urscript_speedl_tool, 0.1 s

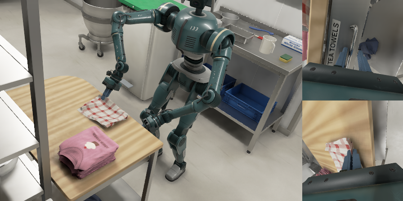R -125 1066 1461, -41 82 -39, 60 57 56, 3. L 77 1187 1315, -82 37 -43, 28 92 28, 30. Base. Camera 1892, 8 58 81, 99 -14 0

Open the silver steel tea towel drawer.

speedl(in_tool([0.000, 0.000, 0.000, 0.00, 0.00, 0.00]), a=5) # right
rq_move(255) # right
speedl(in_tool([0.000, 0.002, 0.015, 0.00, 0.00, 0.00]), a=5) # left
rq_move(185) # left
set_base([0.000, 0.000, 0.00])
